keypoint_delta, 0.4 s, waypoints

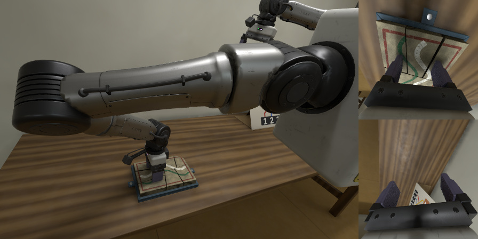R 304 69 753, -15 99 -1, -75 -11 65, 94. L -44 489 492, 0 100 0, -40 0 92, 66. Base. Camera 536, 5 47 88, 99 -10 0

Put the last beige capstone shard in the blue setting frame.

R500500500 L452408490500499500500500500 B500500500
